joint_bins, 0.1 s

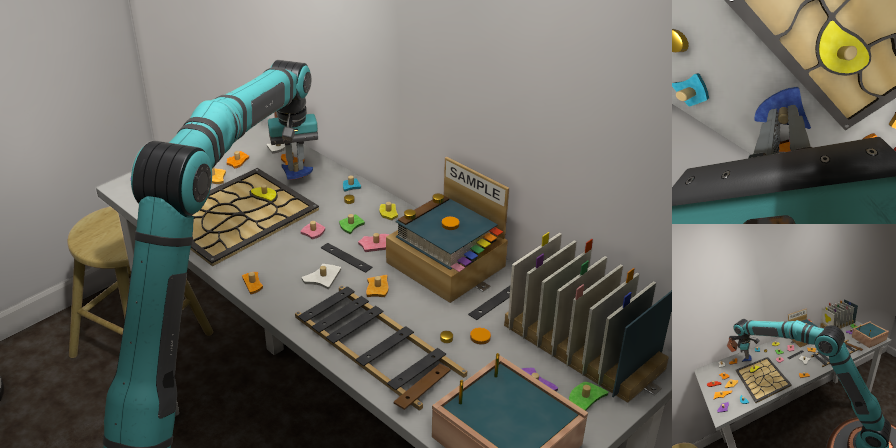R joints -27 26 76 0 77 -29, 823 382 51, 0 0 -100, -83 56 0, 13. Base. Camera -379 -1063 1212, 55 60 -58, 72 -70 -4

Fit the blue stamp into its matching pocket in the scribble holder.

126 123 134 128 127 156 1 128 128 128
